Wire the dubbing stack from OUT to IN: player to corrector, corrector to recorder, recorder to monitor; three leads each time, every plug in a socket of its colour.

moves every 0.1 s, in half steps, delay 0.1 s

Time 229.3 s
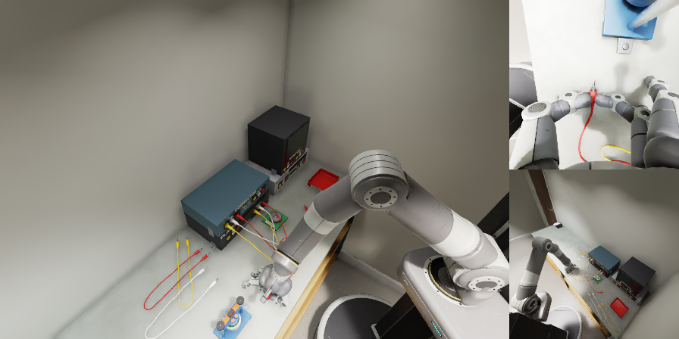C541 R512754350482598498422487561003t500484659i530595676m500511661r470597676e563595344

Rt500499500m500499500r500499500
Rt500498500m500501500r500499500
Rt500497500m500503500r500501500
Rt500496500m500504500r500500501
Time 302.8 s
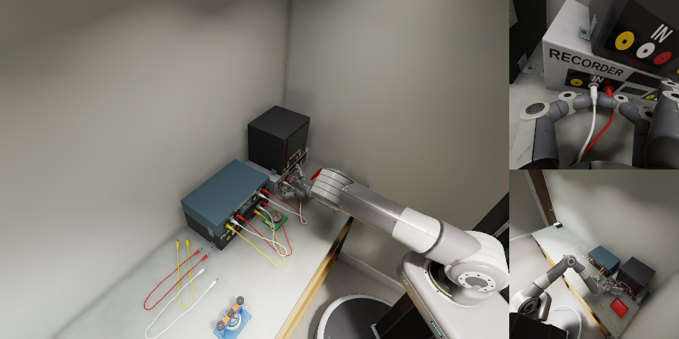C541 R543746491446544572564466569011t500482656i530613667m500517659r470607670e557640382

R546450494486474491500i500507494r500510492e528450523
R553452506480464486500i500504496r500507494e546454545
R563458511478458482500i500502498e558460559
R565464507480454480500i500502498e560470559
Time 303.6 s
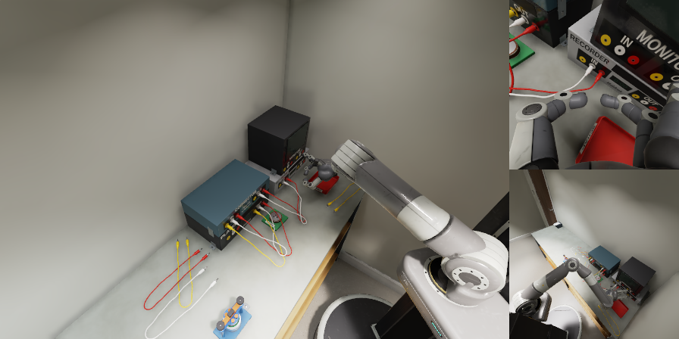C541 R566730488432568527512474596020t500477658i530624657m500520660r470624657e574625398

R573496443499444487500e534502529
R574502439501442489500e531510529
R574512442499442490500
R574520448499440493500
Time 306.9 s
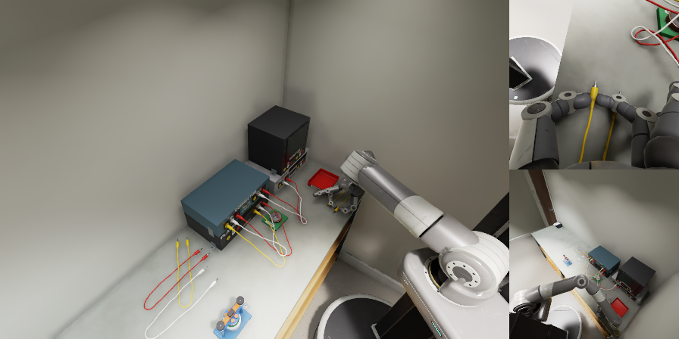C541 R602754455453576454419484557005t500484658i530624657m500512661r470624657e591650415

Rt500517489i500493506m500472478r500493506
Rt500520486i500493506m500468474r500492506
Rt500522486i500492506m500466473r500492506
Ri500492506r500492506
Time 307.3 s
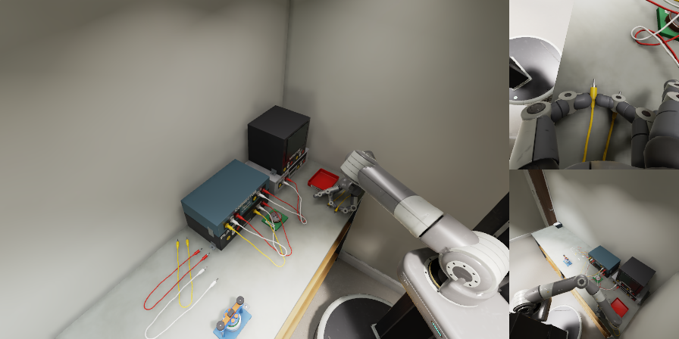C541 R602754455453576454419484557005t500484657i530618663m500512660r470617663e591650415

Ri500492506r500492505
Ri500492505r500492505
Ri500492505r500492505
Ri500494504r500492505
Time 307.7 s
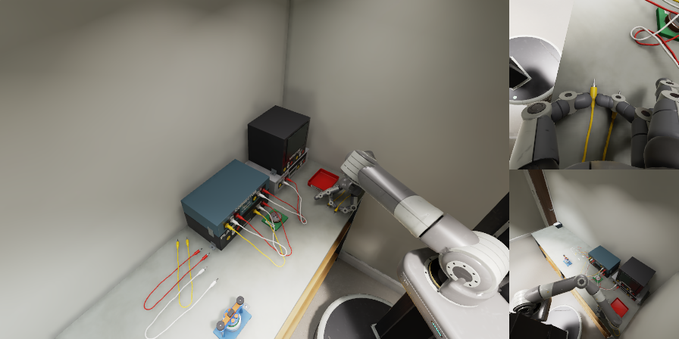C541 R602754455453576455419483557004t500484658i530608670m500512661r470611667e591650415

R500498497i500493504r500492505
R498478494i500496502r500492505
R491454487499500499500i500498501m500466472r500492505e478470485
R472434469503504497500t500521485i500498501m500467473r500492505
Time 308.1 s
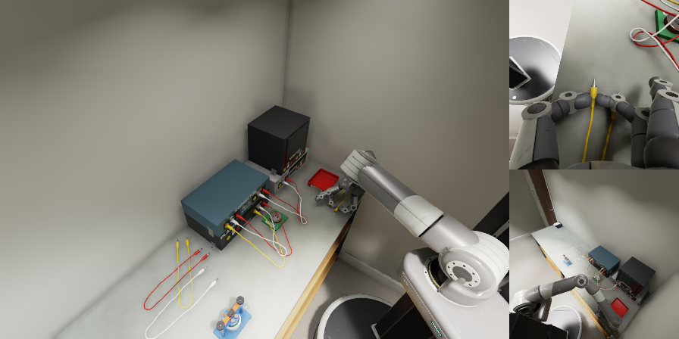C541 R602753455452576455420483557004t500484658i530601674m500512661r470606671e590648415

R455426446504508496500t500518488i500496502m500471478r500491504
R440432430504510496500t500514491m500475483r500493503
R432444421504512496500t500516489i500498501m500472480e422434412
R427454418504514496500t500519487i500499500m500470476r500498501e424444402
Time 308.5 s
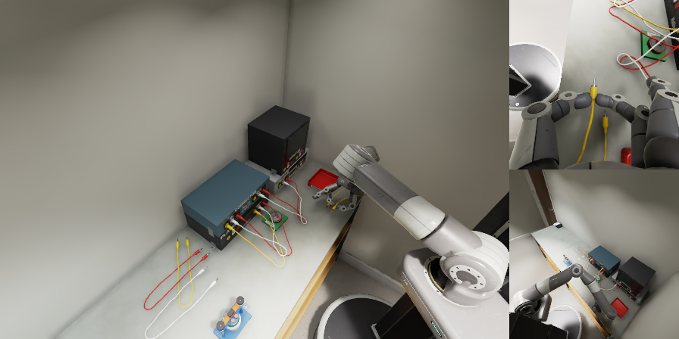C541 R591737442452579462423483562004t500484658i530598676m500511661r470595676e572630397

R424460415507516496500i500499500
R423466416507518496500i500499500
R423470416506518495500t500521485i500498501m500467473e450450378
R423474419506518495500m500466471e458456371
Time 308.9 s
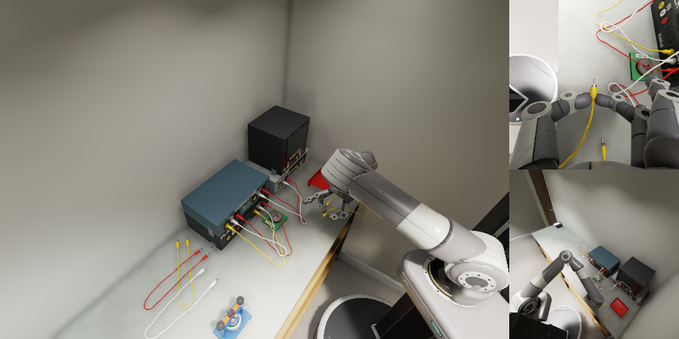C541 R576729426450582471430482569004t500484658i530596676m500512661r470594677e561620378

R423476419504518496500r500501500e472450369
R422478422506520498500i500499500e490444372
R421480423506522498500e517424378
R420482422504522499500e544402393
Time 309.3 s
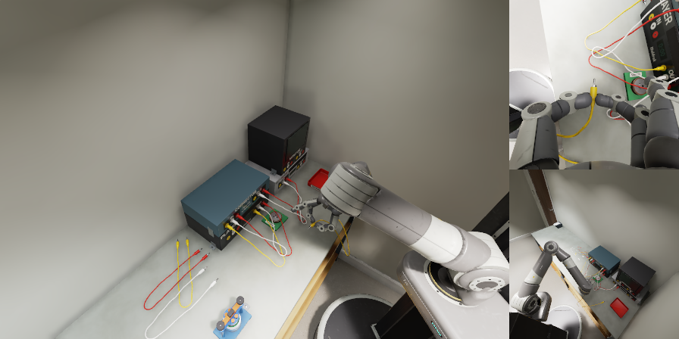C541 R557723407450585485443480579004t500484658i530594677m500512661r470595677e556605342

R418482417504522499500e569394406
R418484417504524499500e582398421
R417484419506526498500e579420424
R417484422506526498500e559452413
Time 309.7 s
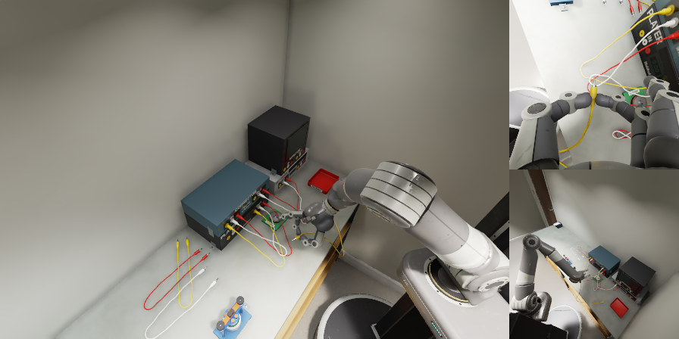C541 R538720389449586497458478588004t500484658i530594676m500512661r470595677e572584324

R417486422504526499500e543476410
R425488430503524500500e534488424
R438490443503520500500e528494441
R454492458503514500500e519496459
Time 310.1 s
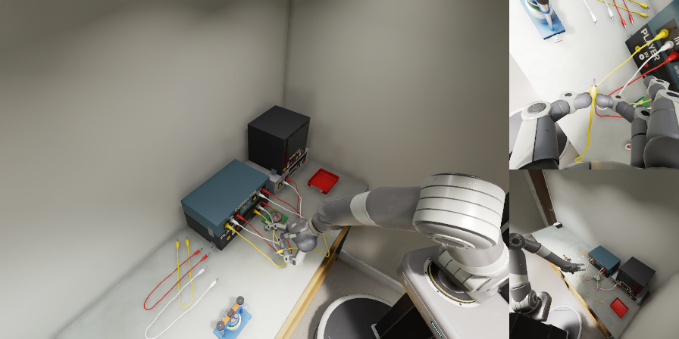C541 R523717375450586508473476593004t500484658i530594676m500512661r470595677e579581310

R465494470503510500500
R481498485m500466472
Rt500518488i500498501m500470477r500498500
R500500500t500515490i500493503m500474481r500495502
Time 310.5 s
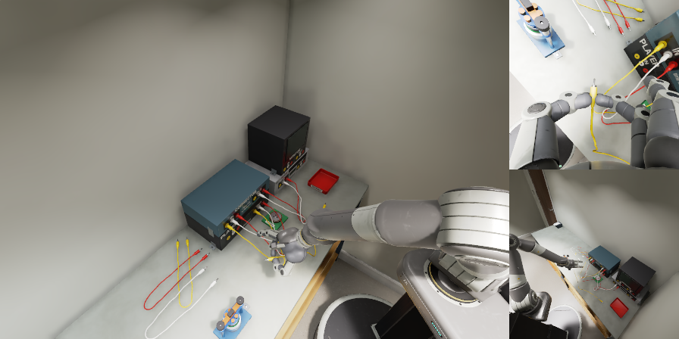C541 R515716368451586513481475595004t500484658i530594676m500511661r470595677e582580304

Rt500512493m500479486r500495502
Rt500510494i500497501m500482488r500497501
R507496520501508504500i500502499r500501499
R517490549501516510500i500504498r500503499
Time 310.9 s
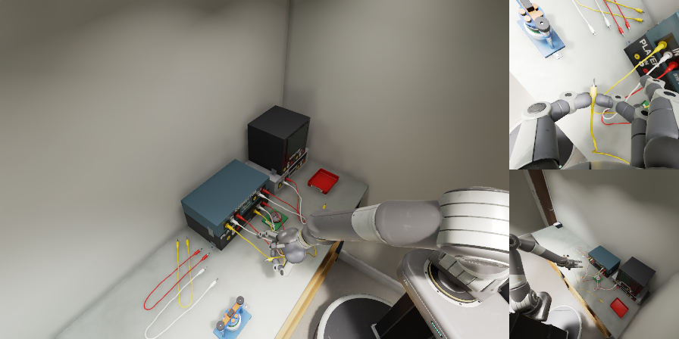C541 R515716367451586513480475595004t500484658i530588679m500511661r470590678e582580304

R527484578502526514500e484510506
R531482604503536519500i500504499r500503499e473520503
R526488616507544520500t500511493i500503499e460532506
R520494624509548519500t500513492m500478485e449544506
